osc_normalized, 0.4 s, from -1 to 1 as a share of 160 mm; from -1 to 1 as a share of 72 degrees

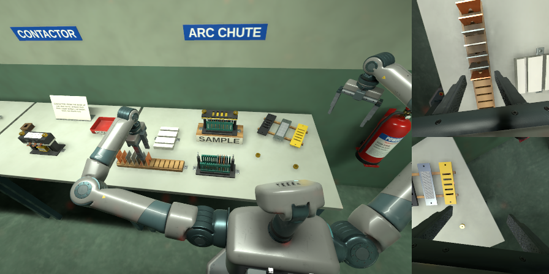R 602 -359 278, 0 0 -100, -58 -81 0, 128. L 442 610 111, 0 0 -100, 100 -1 0, 66. Base. Camera -168 157 923, 67 13 -73, 13 -99 -6

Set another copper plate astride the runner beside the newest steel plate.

[-0.001, -0.002, 0.000, 0.000, 0.000, 0.000, -1.00, -0.001, -0.007, -0.061, 0.000, 0.000, 0.000, -0.03, 0.000, 0.000, 0.000]
